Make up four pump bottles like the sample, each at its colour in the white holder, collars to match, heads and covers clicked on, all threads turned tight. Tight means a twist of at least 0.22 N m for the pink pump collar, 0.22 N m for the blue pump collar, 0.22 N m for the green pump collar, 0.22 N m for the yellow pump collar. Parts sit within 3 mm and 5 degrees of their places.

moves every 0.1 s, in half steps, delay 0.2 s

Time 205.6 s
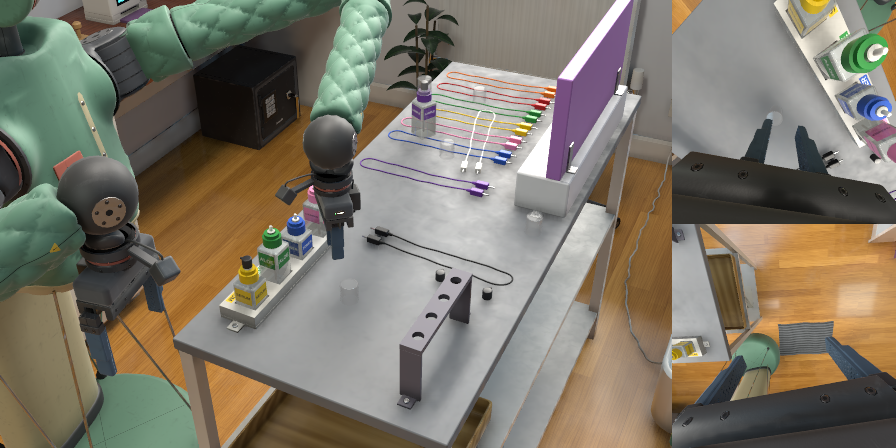C535 R429681444500600500468500405110e320665393 L493724544500600500473500596033e504638666

L601540526500442500500e505528505
L603540525499442498500e507530502
L598538525499444498500e508530498
L587536523499448498500e508530492
L574532521499456498500e508526485
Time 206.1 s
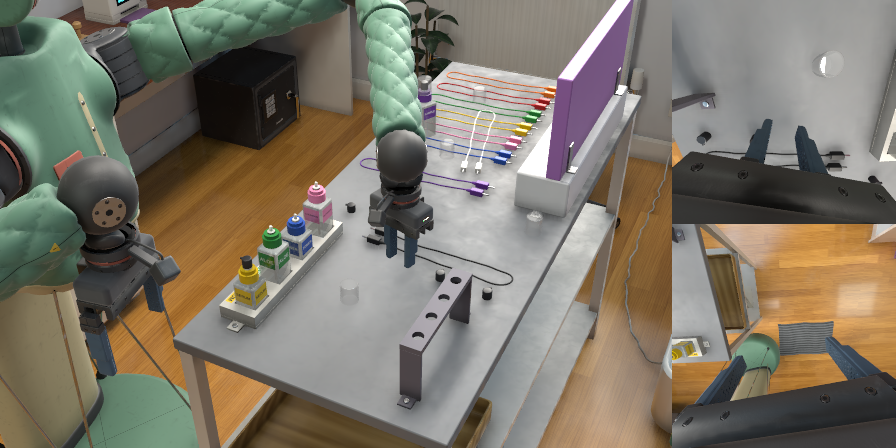C535 R429681444500600500468500405110e320665393 L522736551499600500425500567033e504645671

L552520515499470498500
L529510508499482498500
L514504504
L503500503500498500500
hold
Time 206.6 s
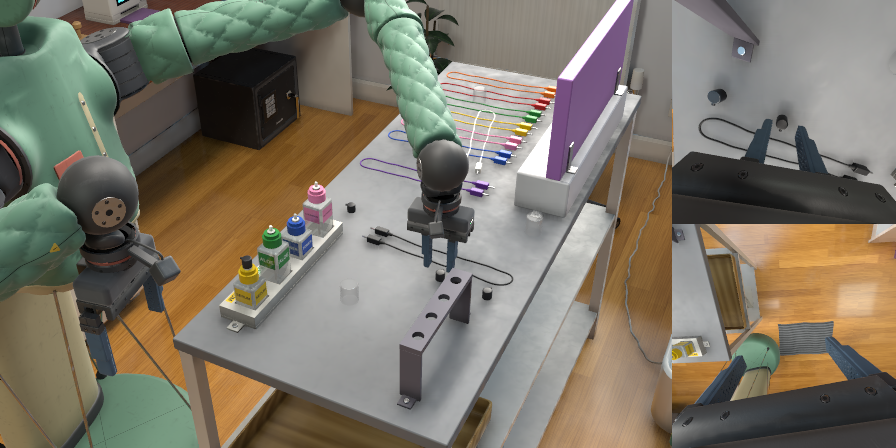C535 R429681444500600500468500405110e320665393 L538743554500600500408500540033e505649671

hold
L498508501
L498518501
L499524502
L499520502500500500476
L499512502
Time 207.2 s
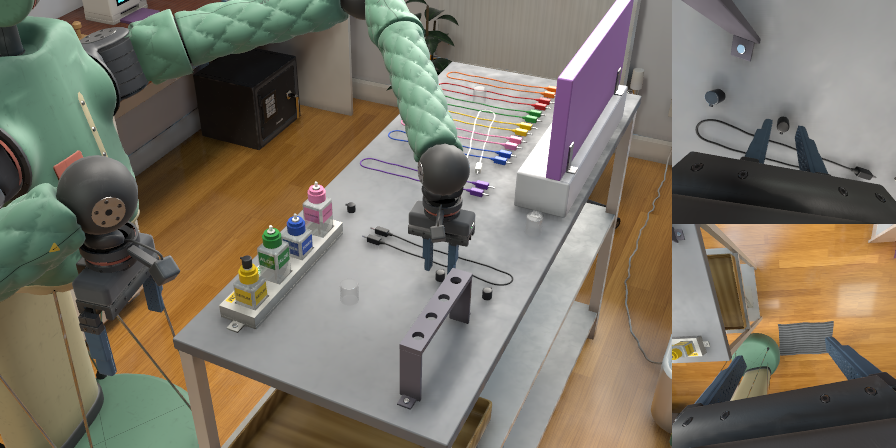C535 R429681444500600500468500405110e320665393 L538746554500600500408500540033e506651671

hold
hold
L499496502
L501484502
L497468503500498500500
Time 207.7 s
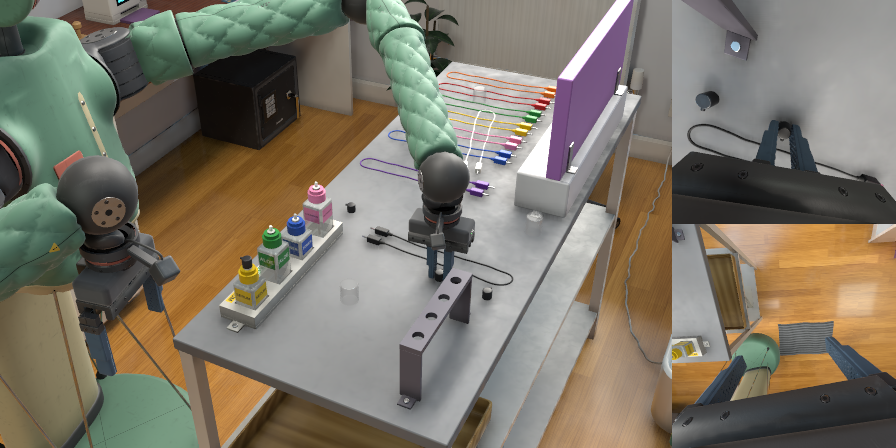C535 R429681444500600500468500405110e320665393 L538749554500600500408500540017e506653671

L482444511500488500500e493472506
L465426522499476498500e487458520
L439422536500458500500e481456536
L420428547501442502500e476458548
L409434554500434500500e471458554
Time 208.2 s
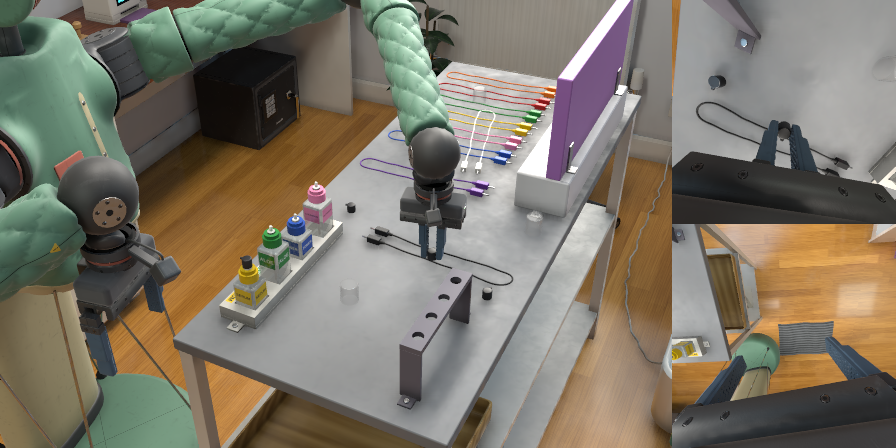C535 R429681444500600500468500405110e320665393 L533736557501600500404501527017e504646675

L405438555501432502500e469460554
L405442555501430502500e467462553
L402444556501428502500e464462551
L400450559501426502500e462464556
L402454558501428502500e463470552
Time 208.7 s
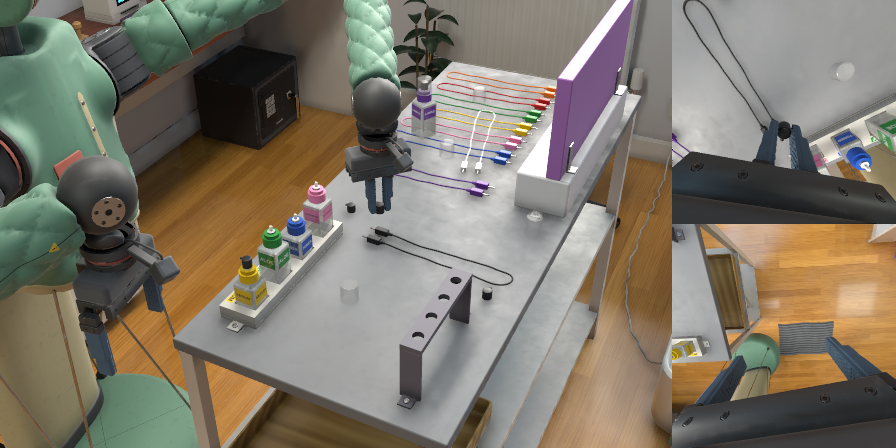C535 R429681444500600500468500405110e320665393 L508719572501600500407501464017e494633692

L405462555501432502500e464476549
L420474547501442502500e471482537
L443484534501458502500e482492524
L465492522500472500500e489494513
L482498511500486500500
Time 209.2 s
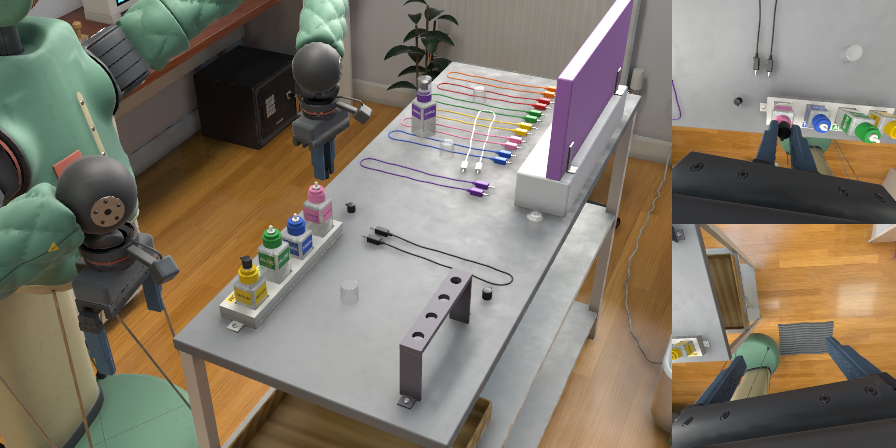C535 R429681444500600500468500405110e320665393 L484709586501600500444500417017e483625707

hold
hold
hold
L499508502500502500500
L497520503500504500500
L499526502
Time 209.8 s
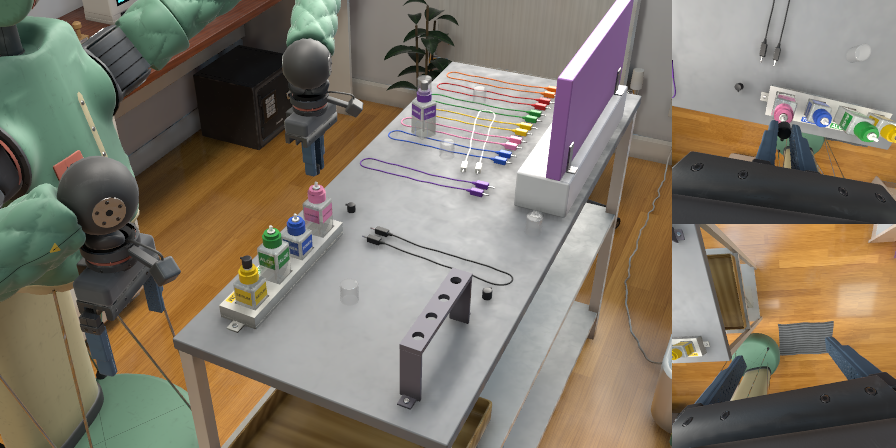C535 R429681444500600500468500405110e320665393 L481709587500600500452500412017e481624710

L501526502
L499526502
L499526502
L499524502e512510490
L499526502e511510489
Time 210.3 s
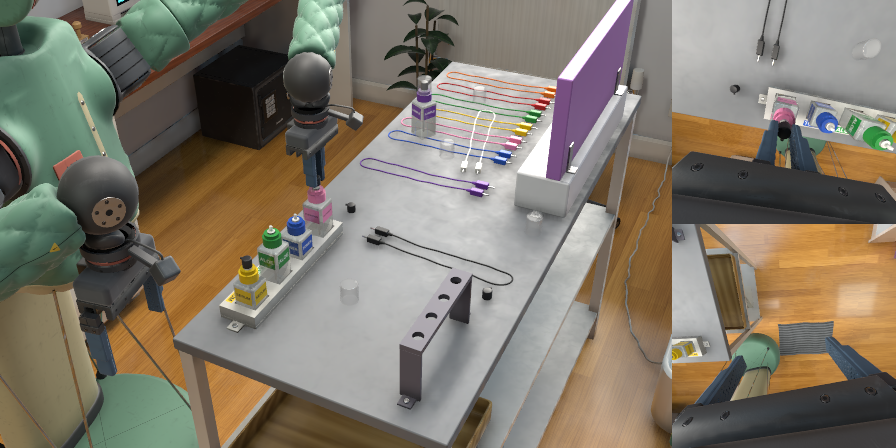C535 R429681444500600500468500405110e320665393 L481716587500600500450501413017e483627709

L499526502e511512489
L499514502e507506496
L499502502
L499490502
L499480502
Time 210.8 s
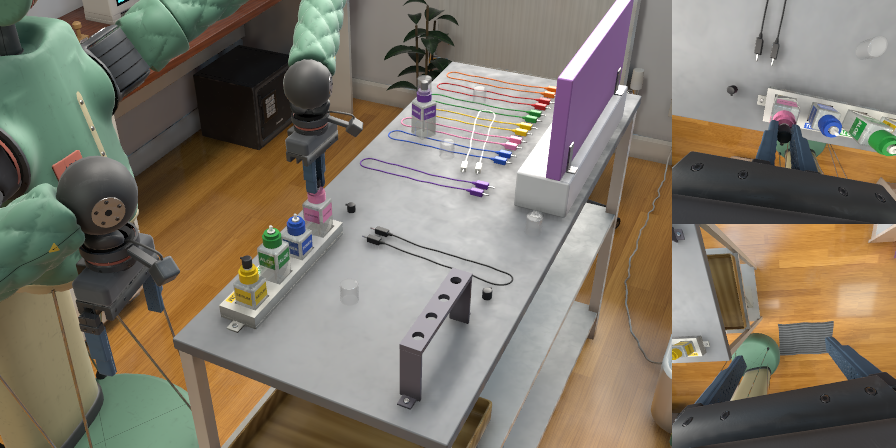C535 R429681444500600500468500405110e321665393 L480719588500600500450500413017e484628708

L499474502
L497482503
hold
hold
hold
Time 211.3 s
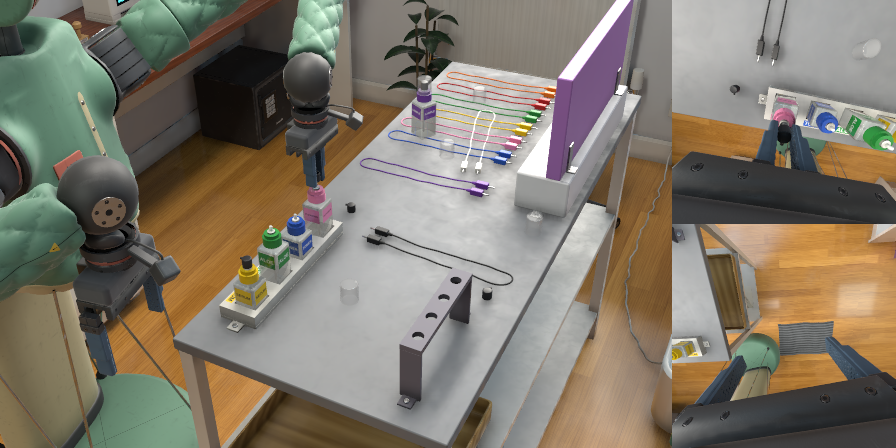C535 R429681444500600500468500405110e320665393 L480715588500600500450500413017e483626709

hold
L499488502
L499480502
L499480502
L499482502
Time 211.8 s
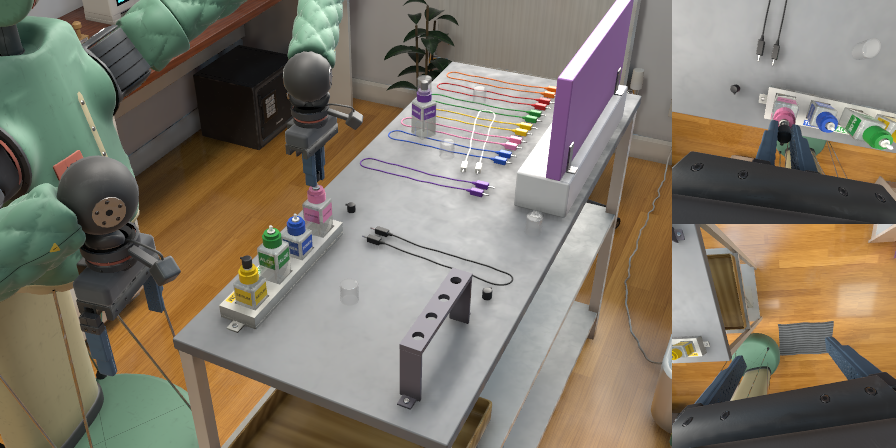C535 R429681444500600500468500405110e320665393 L480714588500600500450500413017e482626709

L499488502
L499494502
hold
hold
L499510502500498500500
L499520502500496500500e509506489
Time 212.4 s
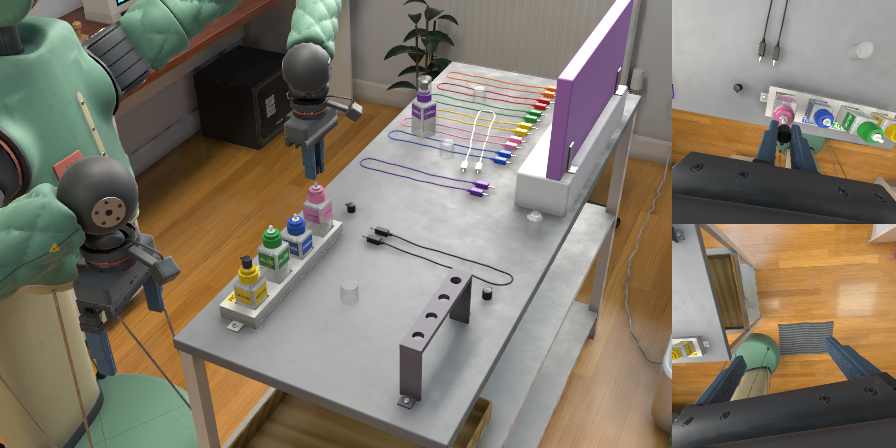C535 R429681444500600500468500405110e320665393 L480711587500600500450500413017e482625710

L499526502498496501500e509508489
L498526501
L499524502500498500500
L499518502500498500513
L499510502
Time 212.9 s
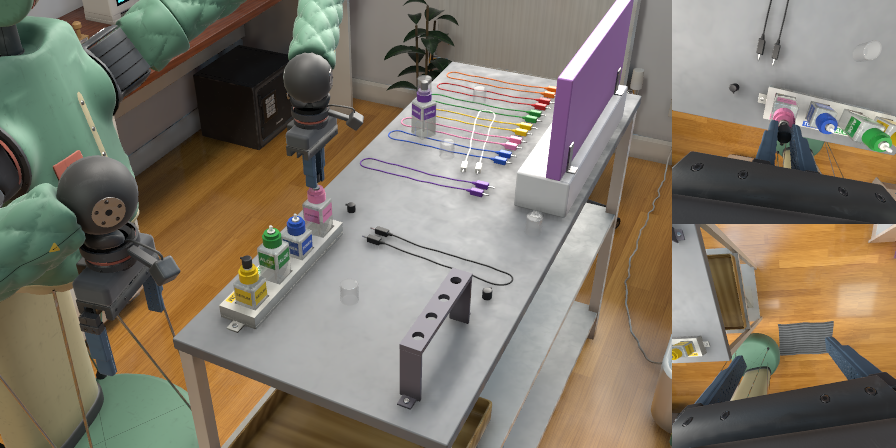C535 R429681444500600500468500405110e320665393 L480717587500600500452500412017e483627709

hold
hold
L499496502
L499490502
L498484501
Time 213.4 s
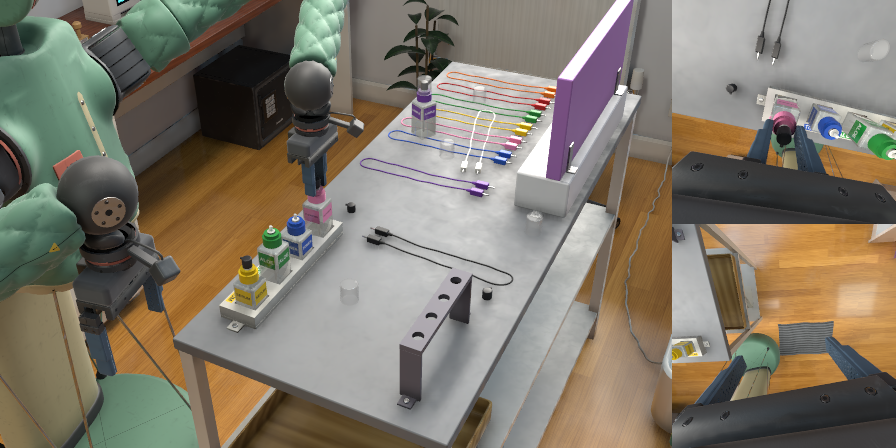C535 R429681444500600500468500405110e320665393 L481720587500600500453500412030e484628708

L498472501
L499464502
L499470504
L499480502
L499490502
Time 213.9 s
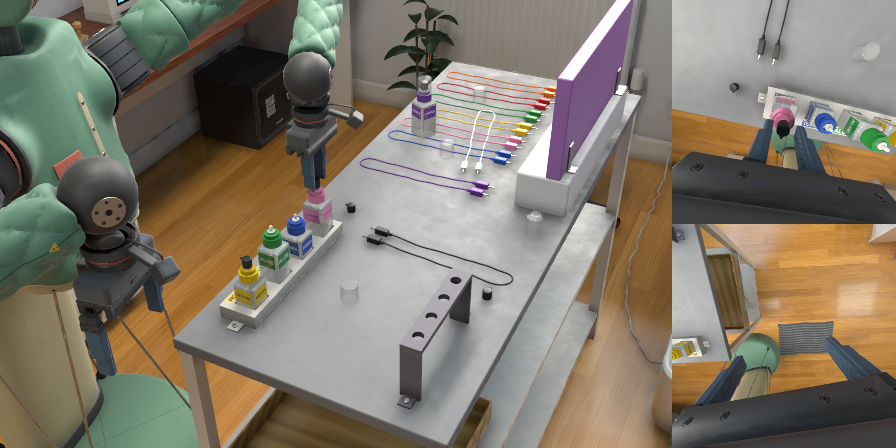C535 R429681444500600500468500405110e320665393 L480714587500600500453500412030e482626709

hold
L499498502500500500470
hold
hold
hold
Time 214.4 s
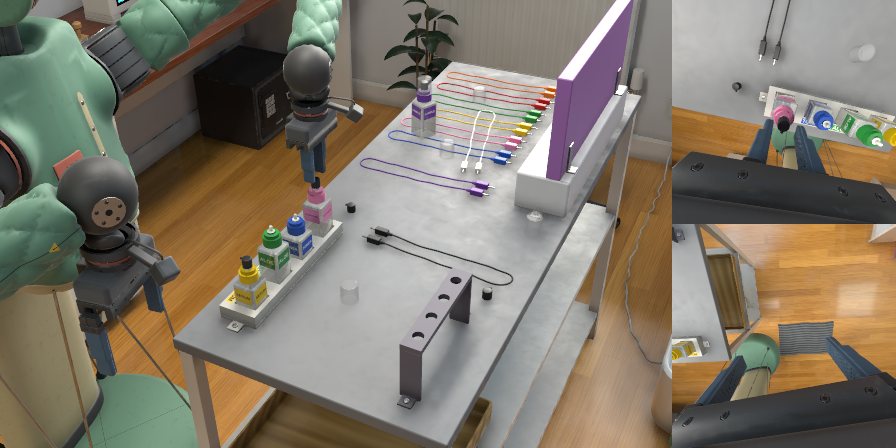C535 R429681444500600500468500405110e320665393 L480712587500600500453500412030e482626710

hold
hold
hold
L499504502
L499512502e507502490
L499518502e509504487
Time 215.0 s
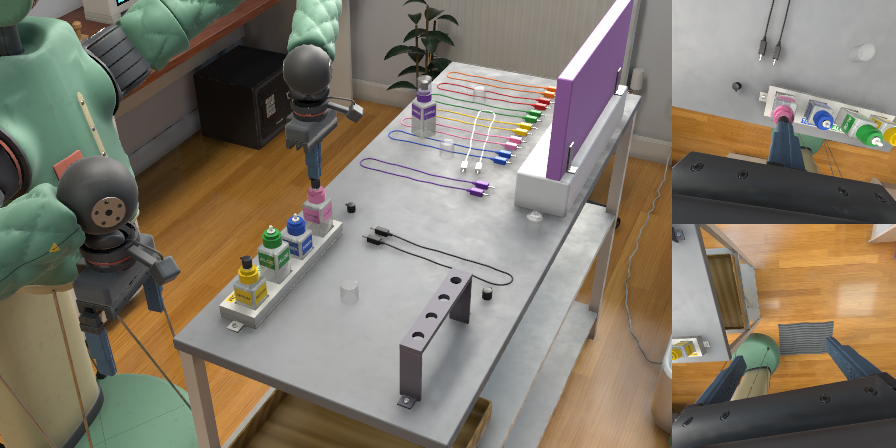C535 R429681444500600500468500405110e320665393 L480712587500600500453500412000e482625710

L499522502e511508489
L499530502
L499534502
L499536502
L499534502
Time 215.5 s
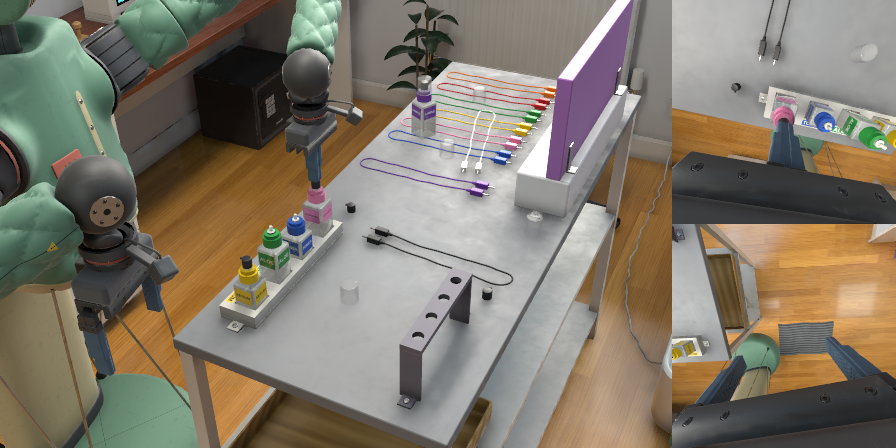C535 R428681444500600500468500405110e320664393 L480714587501600500453500412000e482625709

L499524502
L499512502
L499500502
L497490503500500500530
L497488503
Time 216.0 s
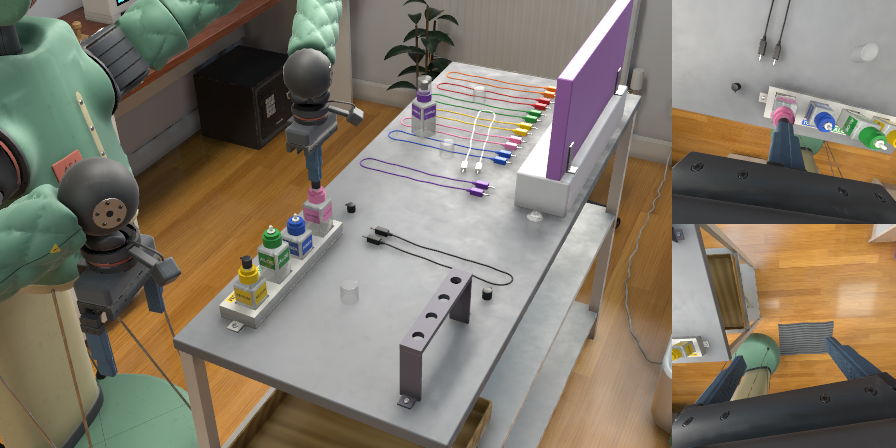C535 R429682444500600500468500405110e321665393 L481714587500600500453500412000e482626709

hold
hold
L499500502
L499508502
L499516502
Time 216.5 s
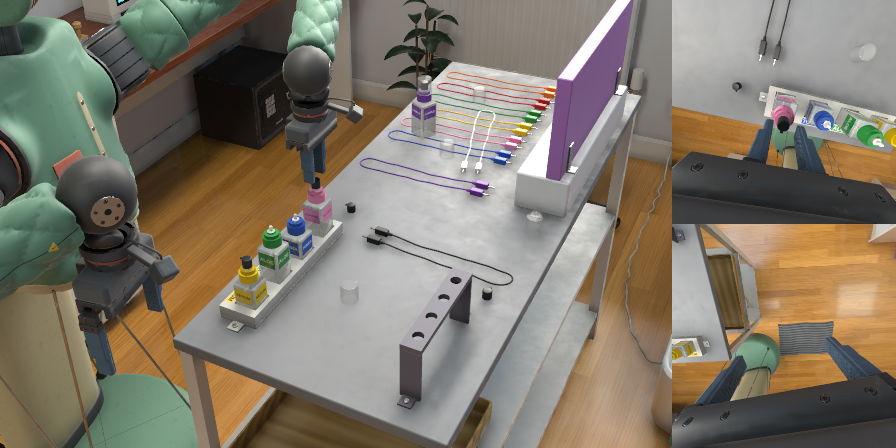C535 R429681444500600500468500405110e320665393 L480712587500600500453500412030e482625709

L499518502
L499516502
L499510502e506502492
hold
hold
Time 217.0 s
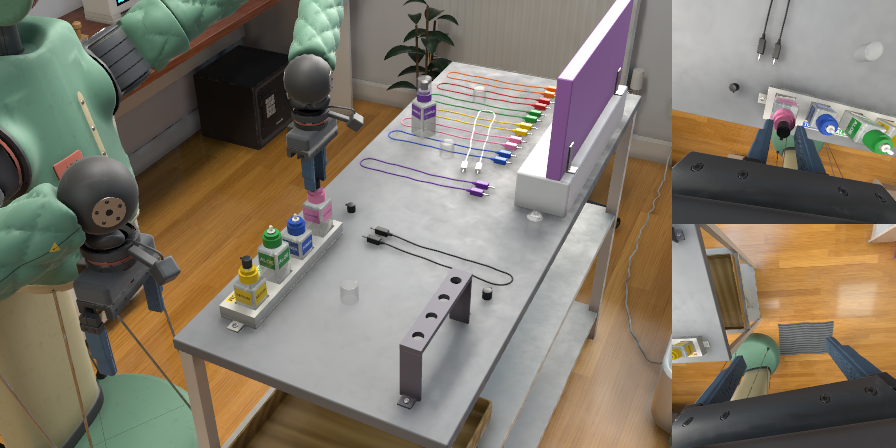C535 R429681444500600500468500405110e320665393 L480717587500600500453500412030e483627709

L499498502500500500479
L499498502
hold
hold
L499496502
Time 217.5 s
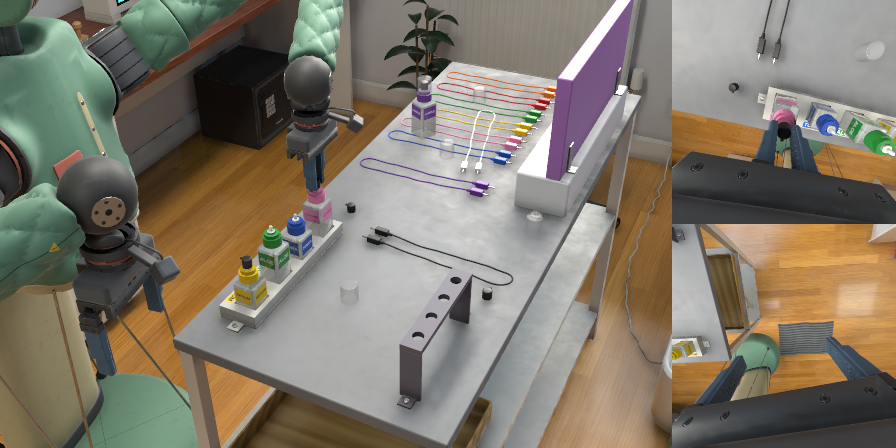C535 R429681444500600500468500405110e320665393 L480717587500600500453500412017e483627708

L499490502
L499486502
L499490502
hold
hold
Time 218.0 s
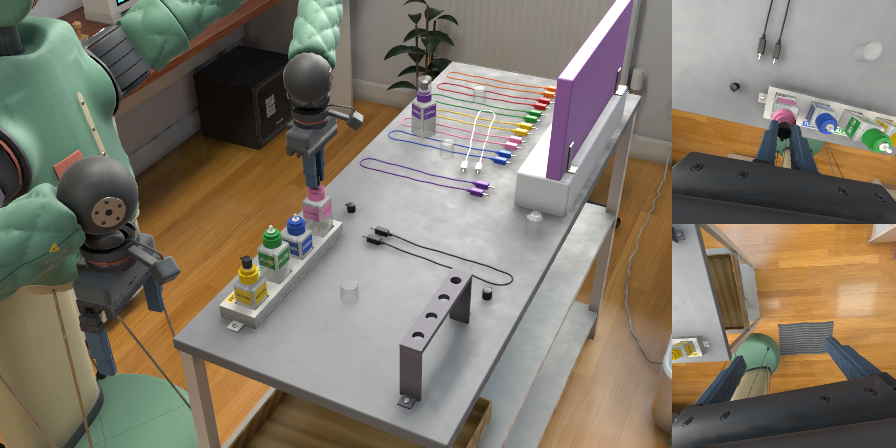C535 R429681444500600500468500405110e320665393 L480715587500600500453500412017e483626709

L501504502
L499508502500500500516
L499506502
hold
hold
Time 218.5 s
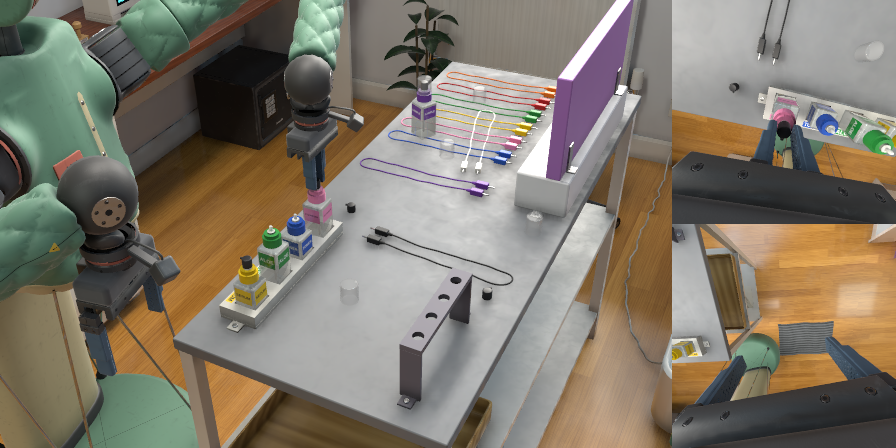C535 R429681444500600500468500405110e320665393 L480717587500600501453500412031e483627709

L499496502
L499486502
L499474504
L506460515
L517456533498498499500e476498532
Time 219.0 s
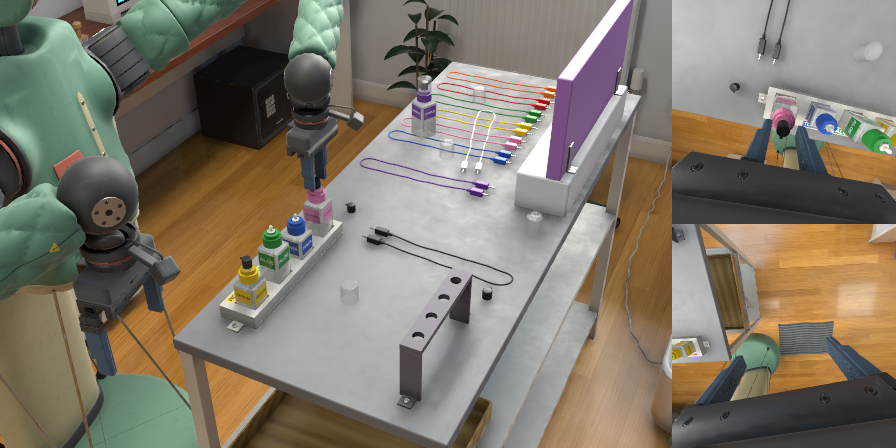C535 R429681444500600500468500405110e320665393 L481715587500600501453500412033e483626709

L533484557498496499500e469516554
L544520577500494500500e472540562
L544556575501494502500e481554553
L536576563500494500500e490554538
L528588548e500550521
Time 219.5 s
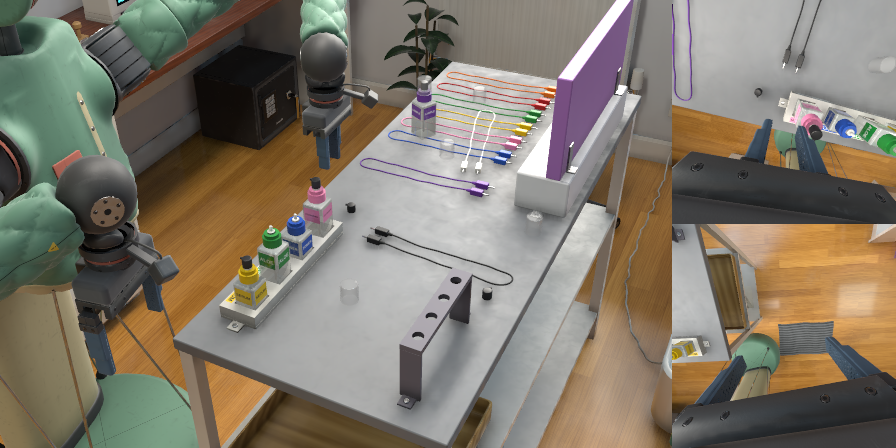C535 R429681444500600500468500405110e320665393 L489713601500600500456500410033e475630722

L521592538502496499500e507550517
L516586529e512566513
L510570520499498498500e512562505
L504550513
L502530508
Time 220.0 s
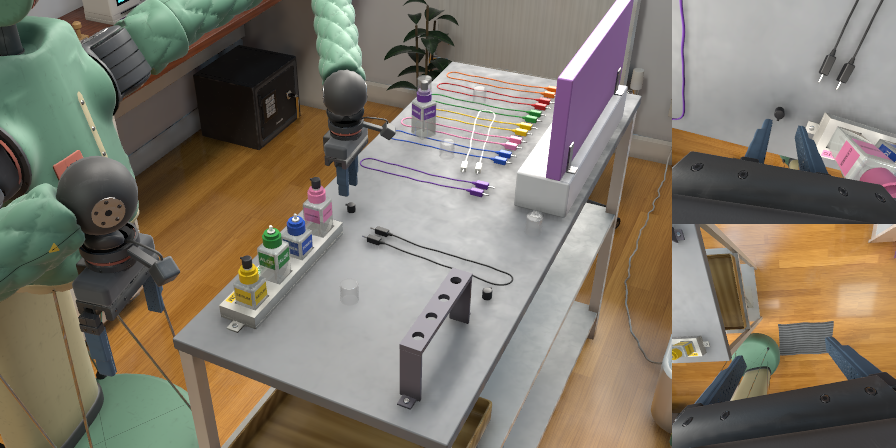C535 R429681444500600500468500405110e320665393 L496737611499600500459500409033e474646730

L499512504
hold
hold
hold
L501508502
L501520502
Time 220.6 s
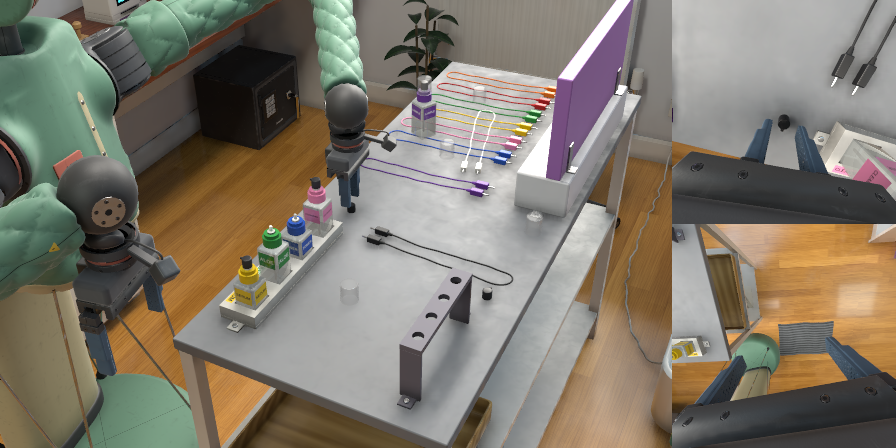C535 R429681444500600500468500405110e320665393 L496743613500600500460500408033e474651731

L501524502
L498520501e510520493
L498512501e508518498
hold
hold
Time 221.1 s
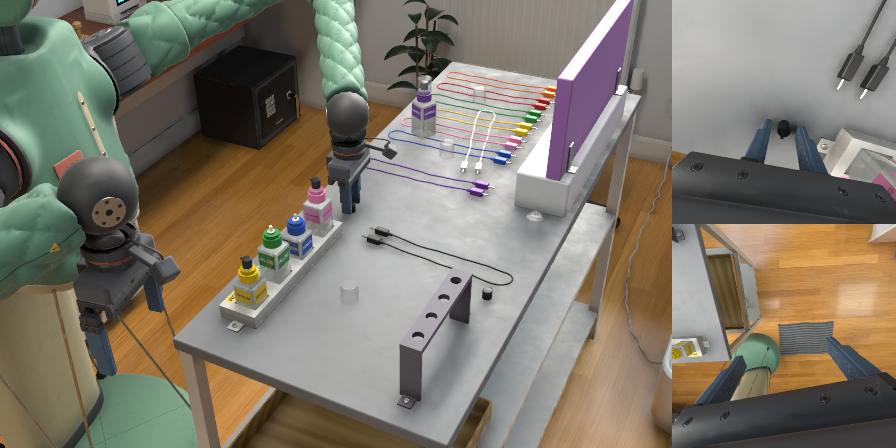C535 R429681444500600500468500405110e320665393 L497748613500600500460500408033e476654731

L499496502500500500475
hold
hold
hold
hold
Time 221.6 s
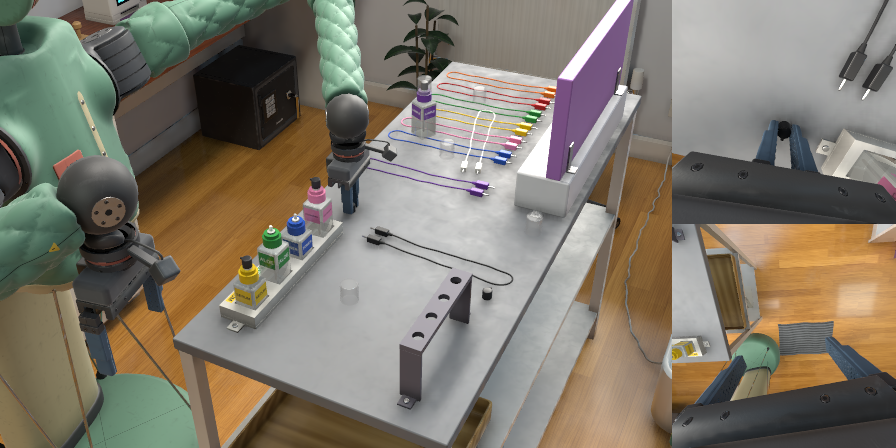C535 R429681444500600500468500405110e320665393 L497749613500600500460500409017e476655731

L498488501
L498474501
L499450502
L498430501
L495410495e493466498
L491398490e495456491
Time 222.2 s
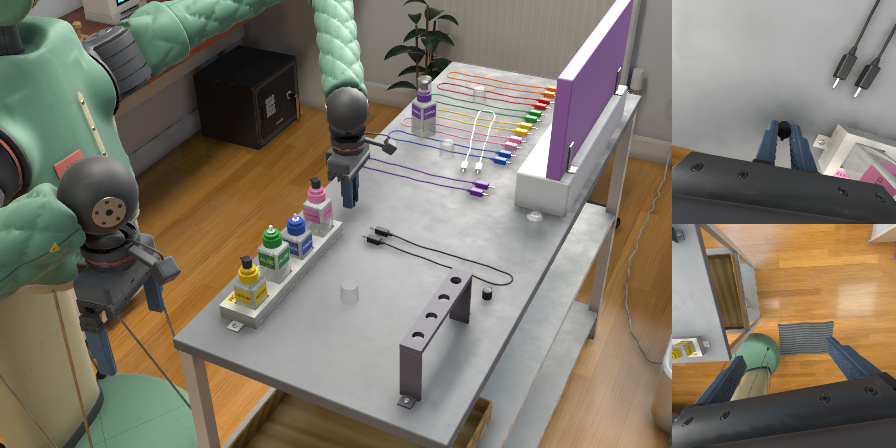C535 R429681444500600500468500405110e320665393 L497743613500600500460500409017e475653732

L486394479e501454483
L478400467500502500500e511454472
L467414449e525450454
L458432433500502500500e536446434
L453458420500504500500e546450419
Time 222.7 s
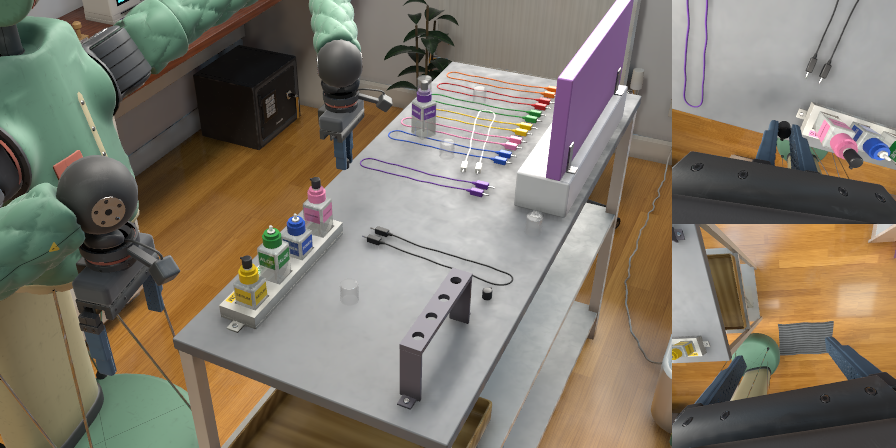C535 R429681444500600500468500405110e320665393 L493717607501600500459500409017e473642731

L449482413498504501500e551462407
L443504408499504502500e557468397
L445522414498504501500e554478394
L453528428498504501500e546488404
L461530440
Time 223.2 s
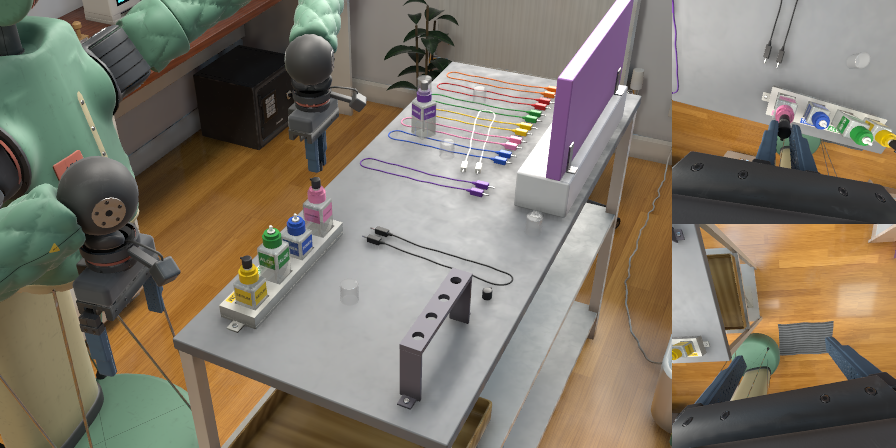C535 R429681444500600500468500405110e320665393 L480708585500600501456501410017e484629708

L475522461498502501500
L483516478
L492506492
hold
hold
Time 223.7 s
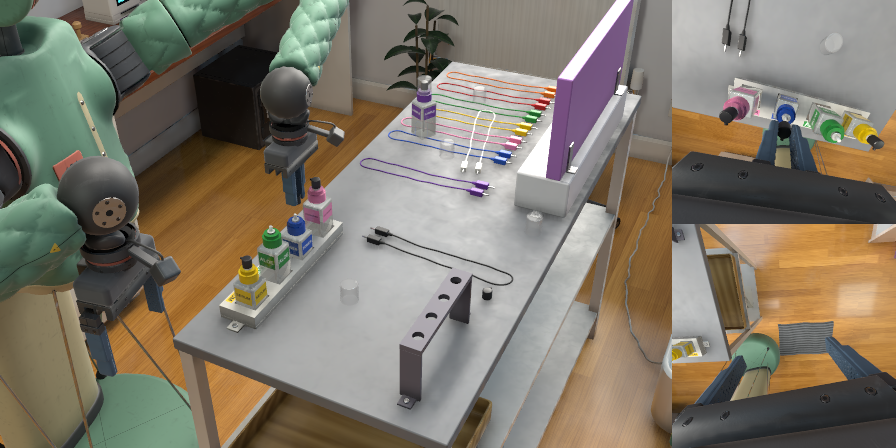C535 R429681444500600500468500405110e321665393 L472715570500600500454500411017e492627690

L499508502500502500500
L499520502500504500500
L499524504500504500500
L499526504
L499524502
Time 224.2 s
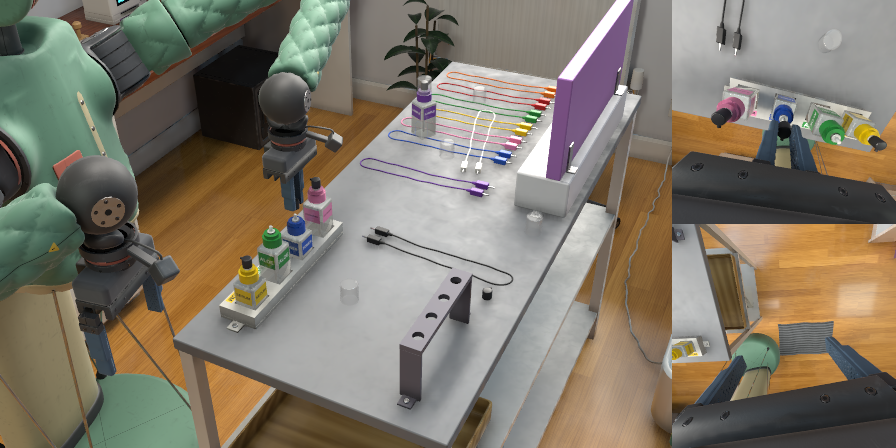C535 R429681444500600500468500405110e320665393 L471717570500600500453500412017e494628689

L497518503499502498513e507506488
L497508503
L499502502500500500500
hold
L501496502
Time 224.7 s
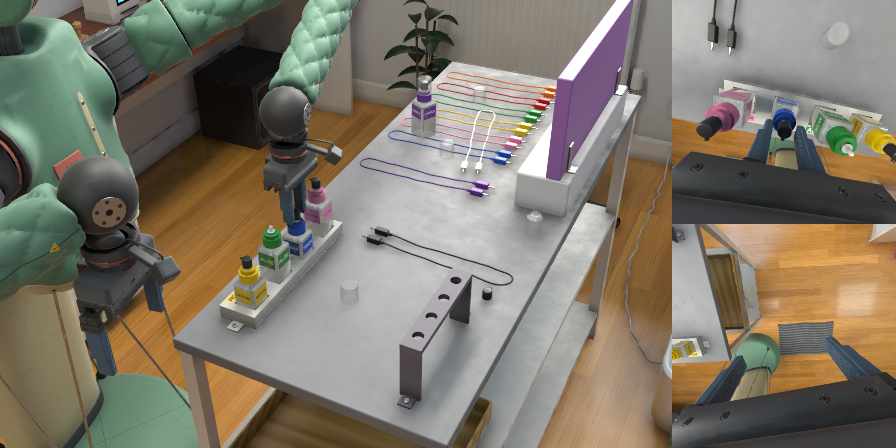C535 R429681444500600500468500405110e320665393 L471723570500600500451500413030e495630688

L499486502
L498478501
L498474501
L499474502
L499482502
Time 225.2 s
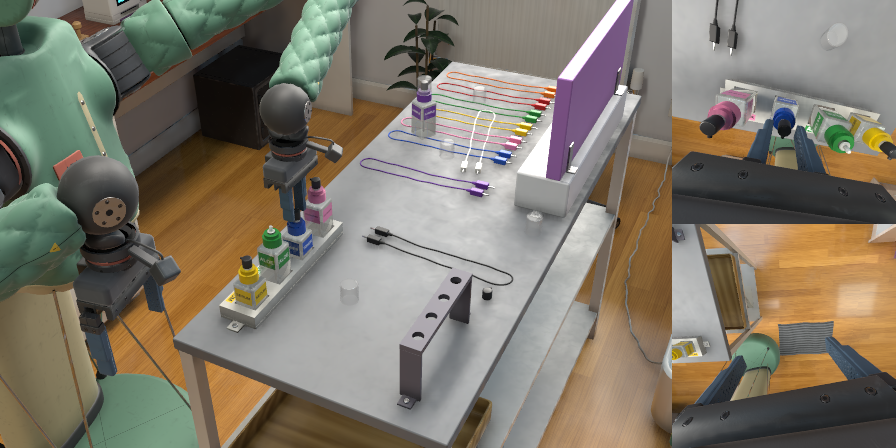C535 R429681444500600500468500405110e320665393 L471721570500600500452500413030e494629688

hold
hold
L499498502500500500470
hold
hold
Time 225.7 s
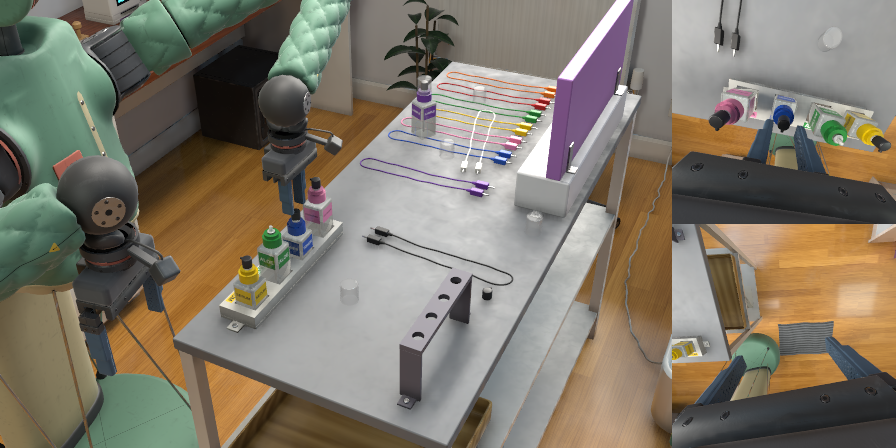C535 R429681444500600500468500405110e320665393 L471718570500600500452500413030e494628689

hold
L499500502
L499506502
L499512502
L499518502
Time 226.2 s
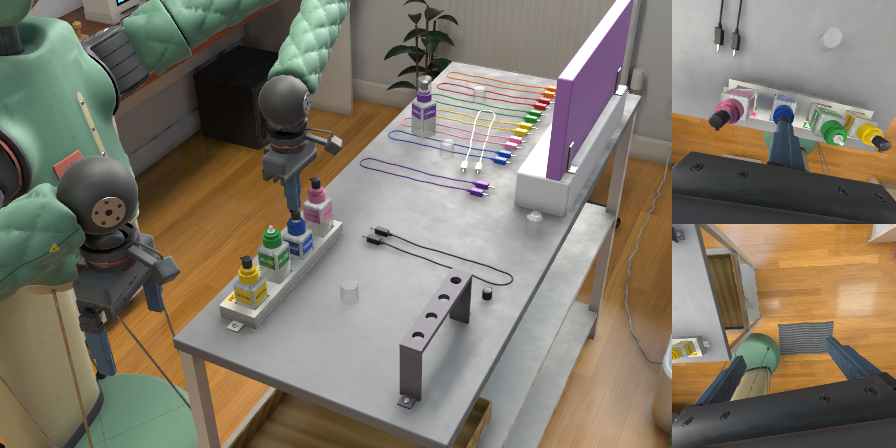C535 R429681444500600500468500405110e320665393 L471718570500600500451500413000e494628689

L499520502
L499528502
L501534502e511516487
hold
hold
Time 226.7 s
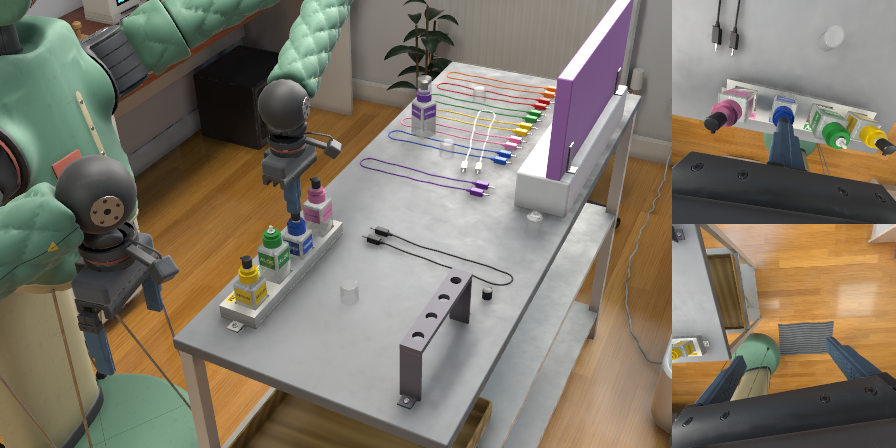C535 R428681444500600500468500405110e320664393 L471720570501600500452500413000e494629688

L501522504
L499512504
L499500502
L499490502500500500530
L499488502
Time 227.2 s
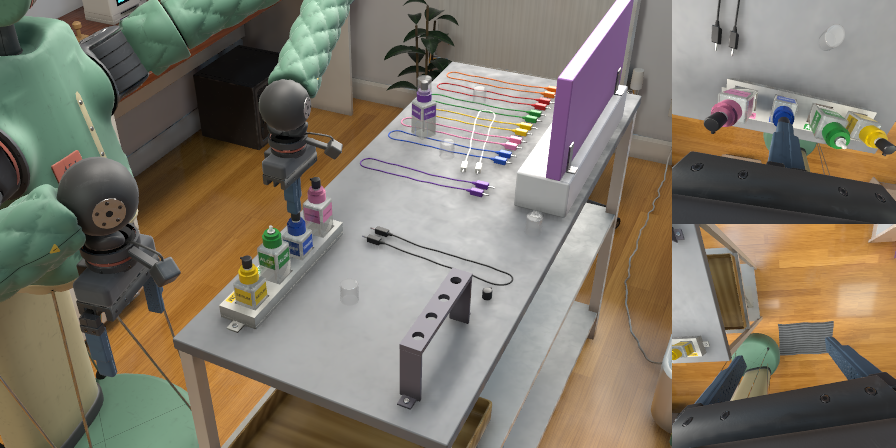C535 R429682444500600500468500405110e321665393 L471720570500600500452500413000e494629688

hold
hold
L497498503
L499506502
L501516502
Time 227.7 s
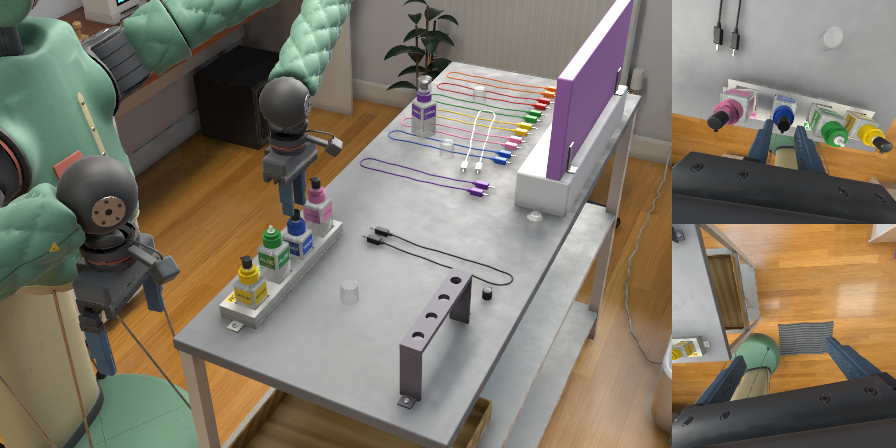C535 R429681444500600500468500405110e320665393 L471718570500600500452500413030e494629689

L501520502
L499518502
hold
hold
L499498502499500498479
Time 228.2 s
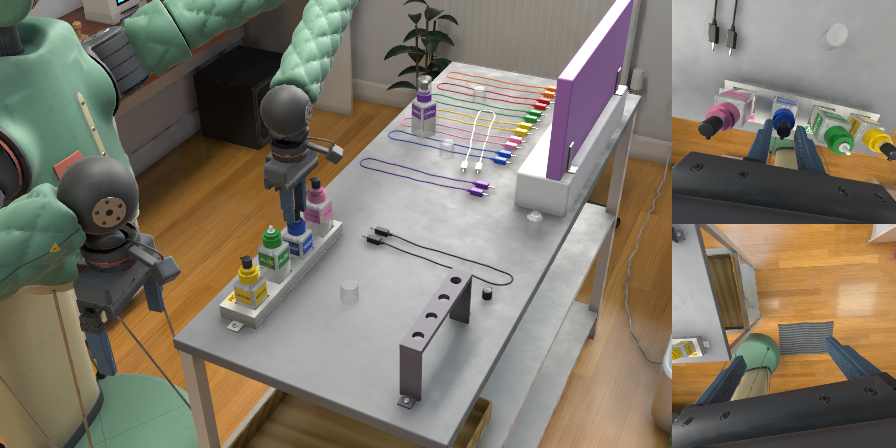C535 R429681444500600500468500405110e320665393 L471722570500600500452500413030e495631688

Le502498493
hold
hold
hold
L499492502
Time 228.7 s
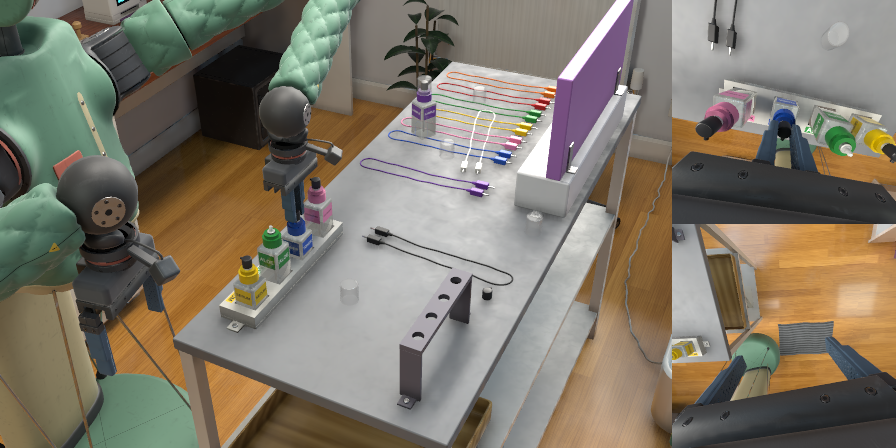C535 R429681444500600500468500405110e320665393 L471723570500600500452501413017e495630688

L499486502
L499488502
hold
hold
hold
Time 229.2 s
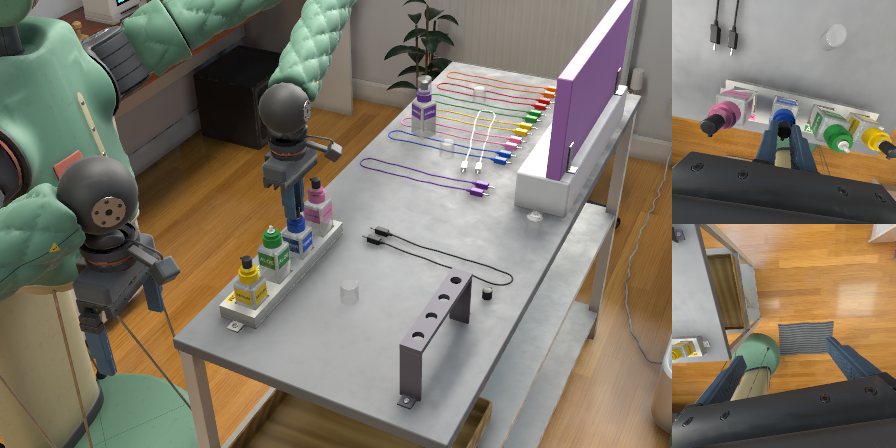C535 R429681444500600500468500405110e320665393 L471721570500600500452501413017e494629688

L499504502
L499510502498500501516
hold
L499500502500500500500
hold
L499496502
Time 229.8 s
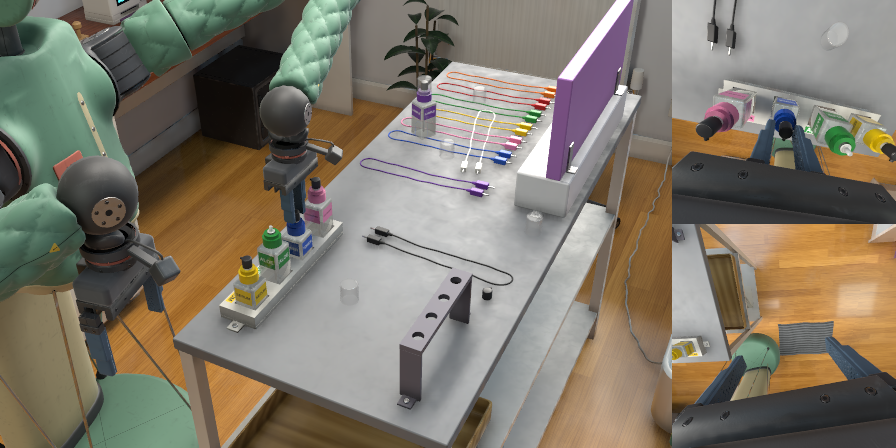C535 R429681444500600500468500405110e320665393 L471723570500600500452500413033e495631688

L499486502
L502474501500502500500
L525466493500514500500e499492496
L552466486500530500500e502498493
L578486476500546500500e512516484
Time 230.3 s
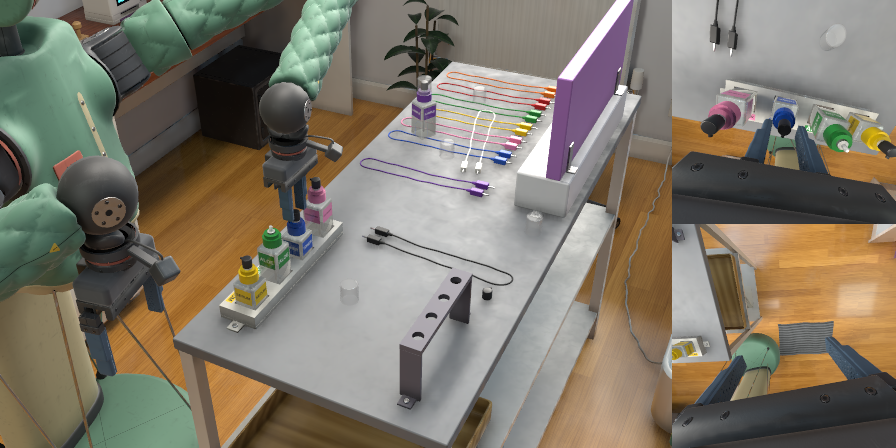C535 R429681444500600500468500405110e320665393 L471720570500600500451500413033e494630689

L599506468500558500500e522532473
L609516466500562500500e526538466
L605520467500562500500e527538461
L605524467499562498500e527540461
L605526467498562499500e526542453
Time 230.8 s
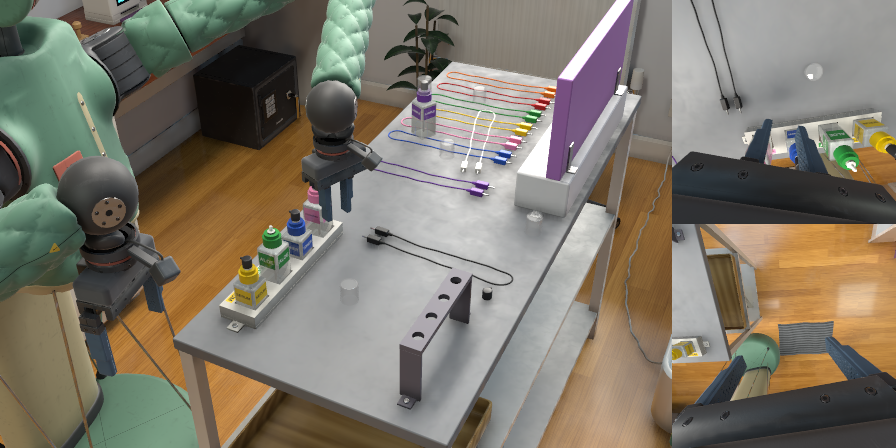C535 R429681444500600500468500405110e321665393 L494718562499600500418500442033e497634685

L603528467499562498500e526542451
L605532467499562498500e526544445
L605536467499560498500e525544441
L601538468499558498500e523546442
L601542468498560499500e523548433
